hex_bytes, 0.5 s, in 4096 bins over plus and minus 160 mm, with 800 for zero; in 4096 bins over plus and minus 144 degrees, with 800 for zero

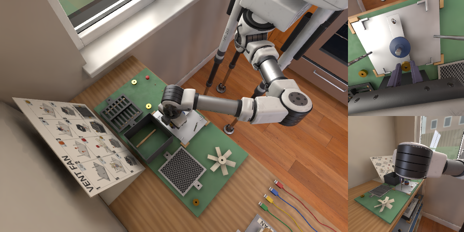R 5 751 290, 0 100 0, 71 0 -71, 24. Base. Camera 1625, 2 92 40, 100 -2 0

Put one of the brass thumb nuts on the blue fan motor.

7FF7FF7F7803807B62FFF800800800
